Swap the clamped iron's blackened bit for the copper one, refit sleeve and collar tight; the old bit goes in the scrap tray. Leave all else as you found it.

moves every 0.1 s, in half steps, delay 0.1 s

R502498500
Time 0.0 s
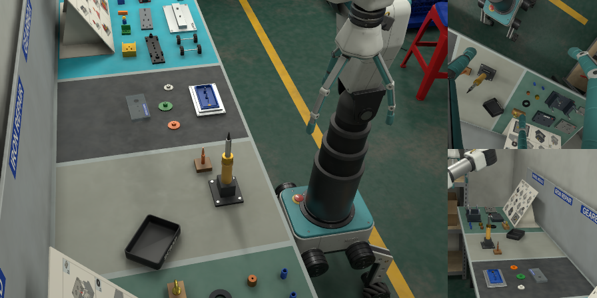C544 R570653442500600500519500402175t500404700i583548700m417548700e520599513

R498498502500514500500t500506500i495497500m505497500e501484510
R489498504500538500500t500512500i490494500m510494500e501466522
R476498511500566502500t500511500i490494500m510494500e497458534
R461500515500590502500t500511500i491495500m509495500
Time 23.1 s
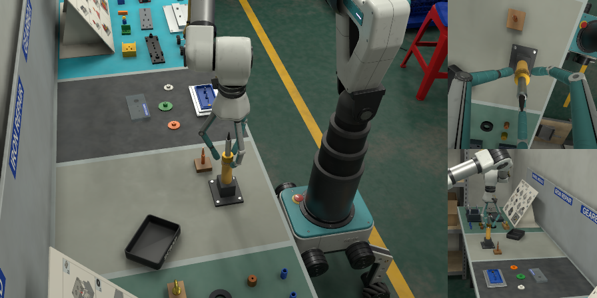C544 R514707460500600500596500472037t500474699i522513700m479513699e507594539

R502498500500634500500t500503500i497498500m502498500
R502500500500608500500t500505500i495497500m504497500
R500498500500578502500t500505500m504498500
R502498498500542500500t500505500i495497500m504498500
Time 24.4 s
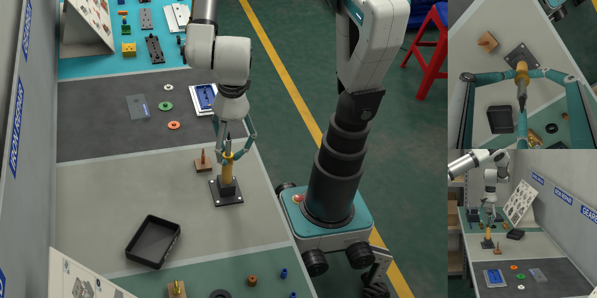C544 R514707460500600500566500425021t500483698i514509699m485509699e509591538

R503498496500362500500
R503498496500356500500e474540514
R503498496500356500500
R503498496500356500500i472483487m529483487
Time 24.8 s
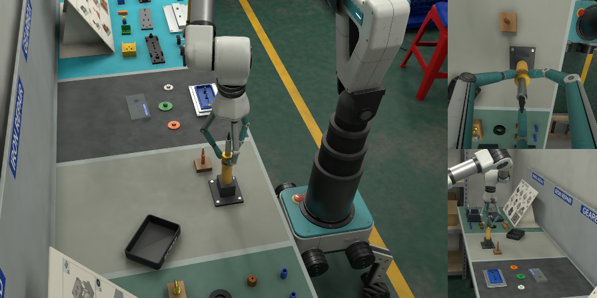C544 R514707460500600500600500497021t500483698i514509699m485509699e505597541

R503498496500356500500
R503498496500354500500
R503498496500354500500
R505498497500356500500e485536508
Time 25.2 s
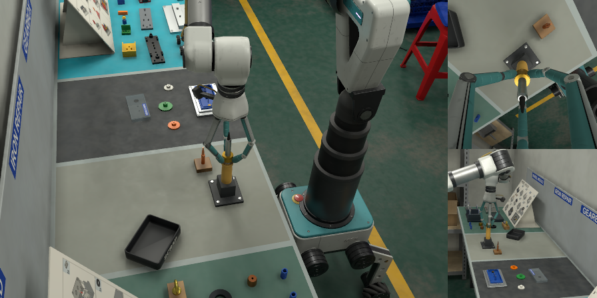C544 R514707460500600500574500567021t500483698i514509699m485509699e502603542

R505498497500356500500
R505498497500356500500
R505498497500356500500
R504498499500356500500i472482486m529481486e489530504
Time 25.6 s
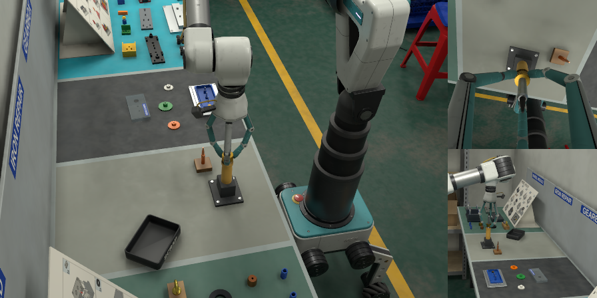C544 R514707460500600500485500599021t500483698i514509699m485509699e499611544

R504498499500356500500
R504498499500356500500
R504498499500356500500e493522507
R504498499500360500500
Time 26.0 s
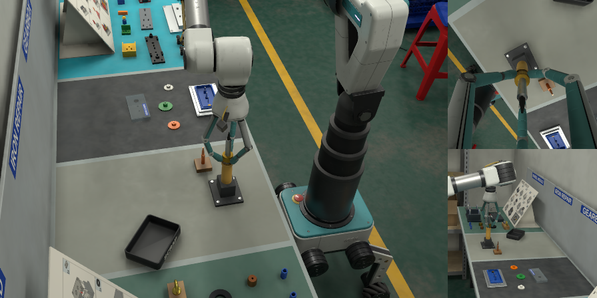C544 R514707460500600500415500552021t500483698i514508699m485509699e497615545

R504498499500380500500
R502500498500406500500t500516495i478487491m522485491
R502500498500432500500t500505498i492495497m508495497
R502498498502448500500t500499500i501500500m499500500
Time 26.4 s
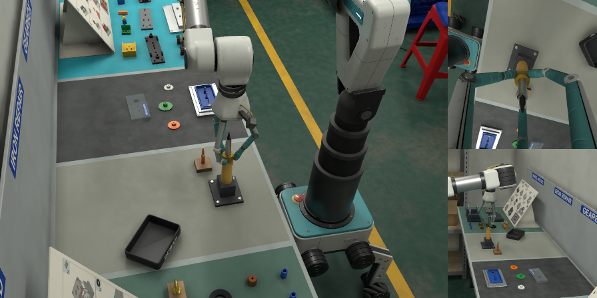C544 R514707460500600500401500485022t500482698i514508699m485509699e496618545

R502498498502464500500t500499500i501501500m499501500
R502494498500474500500t500499500i501501500m499501500
R502486498500486500500t500498500i502501500m499501500
R502474500m499501500
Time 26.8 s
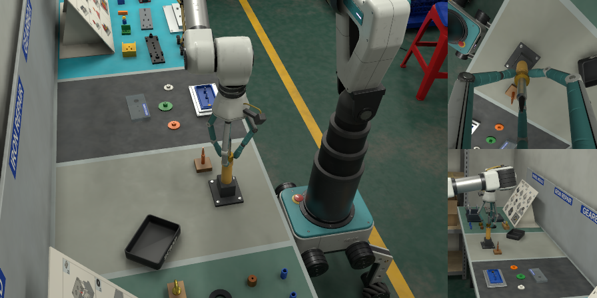C544 R514707460500600500406500465026t500480698i516510699m482510699e496619545

R502462498
R502452498i502501500m498501500
R502452498t500499501i503501500
R502460500t500498501
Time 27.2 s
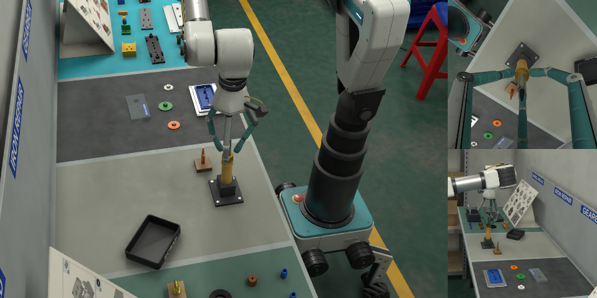C544 R514700460500600500407500462031t500479698i519511699m481512699e497615546

R502476498m499500500
Rt500499500
Ri500501500
hold
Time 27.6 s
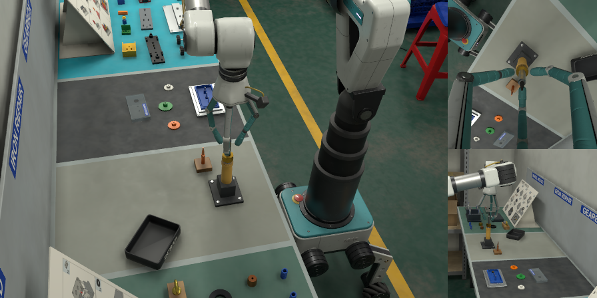C544 R514696460500600500407500462034t500477699i520512699m480512699e497614546

hold
Rt500504500i497498500m504498500
hold
Rt500504500i497498500m504498500
Rt500504500i497498500m504498500
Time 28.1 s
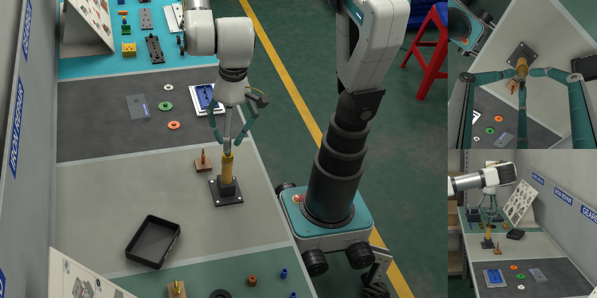C544 R514696460500600500407500463027t500480699i518510699m483510699e497614546

Rt500504500i497498500m504498500
Rt500504500i497498500m504497500
Rt500504500i497498500m504497500
Rt500504500i497498500m504498500
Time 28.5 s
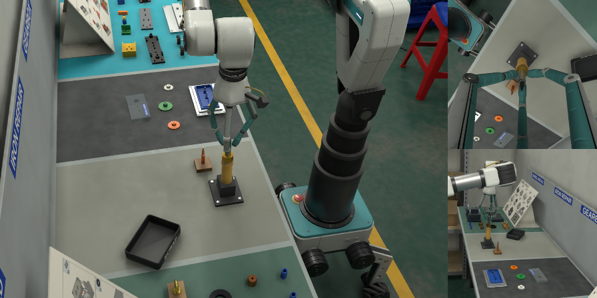C544 R514696460500600500407500463016t500486699i513508699m488507699e497614546

Rt500504500i497498500m504498500
Rt500499500i497498500m499500500
Rt500499500i497498501m499500500
Ri496498501
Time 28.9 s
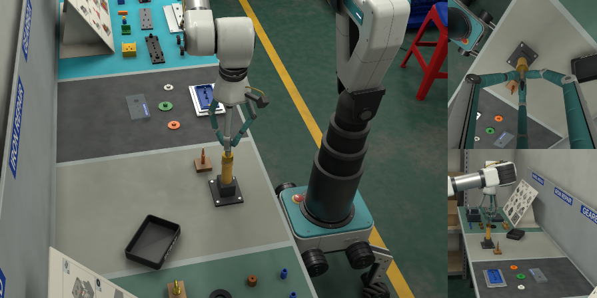C544 R514696460500600500407500462013t500487700i511506699m488507700e497614546

Ri499500500
Rt500504499i495497498m507497498
Rt500505498i495497497m507496497
Rm506497498
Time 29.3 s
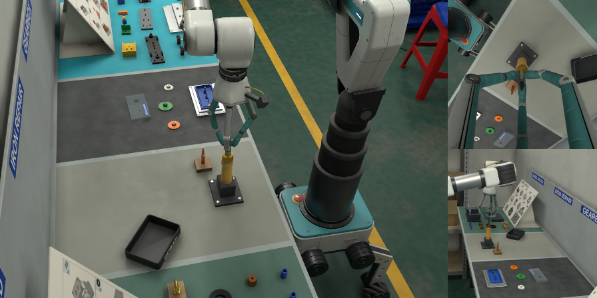C544 R514696460500600500407500463011t500488699i509505700m489506700e497614546

R502496500500494500500i495497498m505496498
R502492500500486500500t500505499i494497498m506496498
R502488500500472500500i493496497m507496497
R504488499500456500500
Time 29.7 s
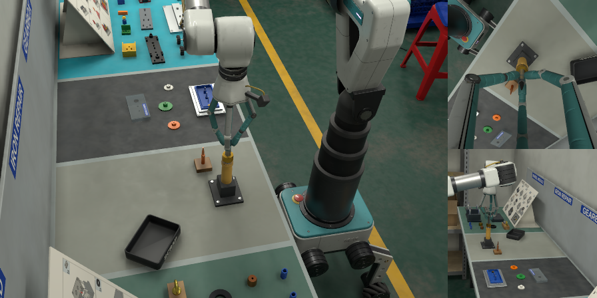C544 R514695460500600500410500455010t500488699i509505699m490506699e497614547

R504488499500446500500e500498502
R502486498500446500500t500505498m507495497e500500502
R502476498500460500500e502492502
R502462498500478500500e502490500
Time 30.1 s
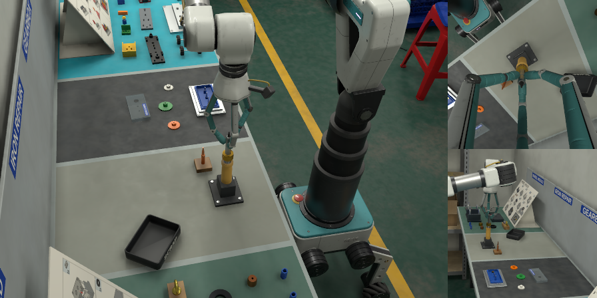C544 R514693460500600500428500431010t500488699i508505699m489506699e497613547

R502444498t500506498i493496497m508495497
R502422498t500507498i492495497m510494497
R502408498i491495496m510494496
R504404499502500500500
